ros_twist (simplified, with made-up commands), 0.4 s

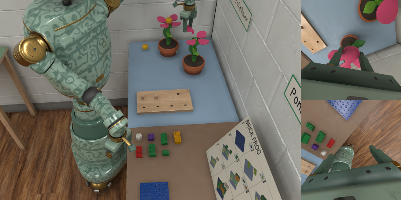R 477 -268 926, -5 0 -100, 0 -100 0, 110. L 332 596 1018, 1 -2 -100, 6 100 -2, 50. Base. Camera 949 -703 1896, -40 56 -72, 84 55 -3

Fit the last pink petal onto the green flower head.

right_twist: {linear: {x: 0.000, y: 0.000, z: 0.000}, angular: {x: 0.00, y: 0.00, z: 0.00}}
right_gripper: {position: 0.110}
left_twist: {linear: {x: 0.005, y: 0.017, z: -0.035}, angular: {x: 0.00, y: 0.00, z: -0.06}}
left_gripper: {position: 0.049}
cmd_vel: {linear: {x: 0.000, y: 0.000}, angular: {z: 0.000}}
